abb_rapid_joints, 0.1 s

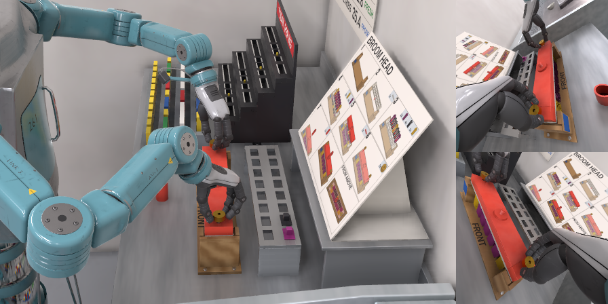R joints 69 48 -71 112 51 -66 37, 508 -158 125, -1 -1 -100, 89 45 -1, 25, tips 15 27 124, 24 67 125, 7 67 125. L joints 69 44 -68 102 73 -60 -3, 507 128 127, 0 1 -100, -56 83 1, 23, tips 16 -28 124, 24 -65 125, 6 -67 125. Torso joints 321. Base. Camera 461 -1185 899, 5 85 -52, 100 -5 2
T_ROB_R: MoveAbsJ [69.0,47.6,-70.7,112.3,50.9,-65.6,37.5], vmax, fine, tool0;
T_ROB_R: g_MoveTo 25.0;
T_ROB_R: Set_thumb [15.5,27.2,124.3];
T_ROB_R: Set_index [23.6,67.0,125.5];
T_ROB_R: Set_middle [6.7,67.4,125.0];
T_ROB_L: MoveAbsJ [69.4,43.7,-67.9,102.3,73.0,-60.0,-2.6], vmax, fine, tool0;
T_ROB_L: g_MoveTo 22.6;
T_ROB_L: Set_thumb [16.3,-28.4,124.4];
T_ROB_L: Set_index [23.7,-64.9,124.8];
T_ROB_L: Set_middle [5.9,-67.1,125.1];
Set_torso [321.0];
Set_base [0.0,0.0,0.0];

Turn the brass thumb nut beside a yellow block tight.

T_ROB_R: MoveAbsJ [71.8,49.2,-72.2,104.2,73.0,-55.8,1.7], vmax, fine, tool0;
T_ROB_R: g_MoveTo 24.9;
T_ROB_R: Set_thumb [14.6,27.1,124.2];
T_ROB_R: Set_index [23.5,66.9,125.5];
T_ROB_R: Set_middle [6.7,67.3,125.0];
T_ROB_L: MoveAbsJ [66.0,42.9,-66.6,110.8,50.9,-67.0,32.1], vmax, fine, tool0;
T_ROB_L: g_MoveTo 22.8;
T_ROB_L: Set_thumb [16.2,-27.3,124.9];
T_ROB_L: Set_index [23.7,-64.0,124.8];
T_ROB_L: Set_middle [5.8,-66.4,124.9];
Set_base [0.0,0.1,0.0];
